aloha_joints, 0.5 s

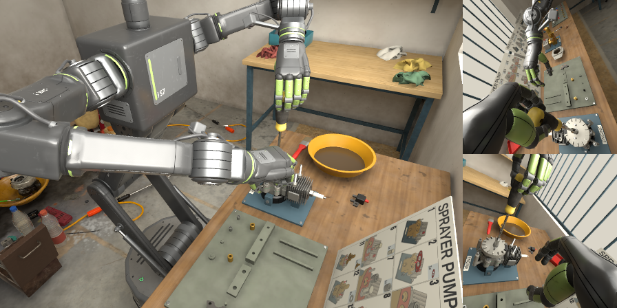R joints 117 61 -127 105 -34 30 133, 479 -172 1043, 3 35 -94, 54 78 31, 46, tips 15 16 124, 23 77 125, 6 77 125, -10 40 66, -22 39 59. L joints 109 34 -89 104 106 -59 3, 435 3 1142, 2 -1 -100, -35 94 -1, 22, tips 15 -29 124, 22 -67 125, 4 -66 126, -13 -60 121, -27 -62 109. Torso joints 445. Base. Camera 627 -635 1476, -37 71 -60, 89 45 -2
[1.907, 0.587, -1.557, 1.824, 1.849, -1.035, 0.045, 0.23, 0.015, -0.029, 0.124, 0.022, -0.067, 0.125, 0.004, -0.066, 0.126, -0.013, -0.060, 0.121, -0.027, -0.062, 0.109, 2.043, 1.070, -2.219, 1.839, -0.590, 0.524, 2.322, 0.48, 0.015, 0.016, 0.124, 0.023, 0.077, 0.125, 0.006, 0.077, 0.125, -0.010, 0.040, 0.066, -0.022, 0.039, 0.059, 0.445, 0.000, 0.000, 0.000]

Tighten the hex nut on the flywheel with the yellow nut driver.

[1.725, 0.351, -1.363, 1.335, 2.248, -1.567, -1.105, 0.08, 0.019, -0.066, 0.106, 0.020, -0.043, 0.117, 0.005, -0.051, 0.120, -0.013, -0.060, 0.121, -0.027, -0.062, 0.110, 2.047, 1.071, -2.220, 1.841, -0.591, 0.526, 2.325, 0.48, 0.015, 0.016, 0.124, 0.024, 0.077, 0.126, 0.006, 0.077, 0.125, -0.010, 0.040, 0.065, -0.022, 0.039, 0.059, 0.445, 0.000, 0.000, 0.000]
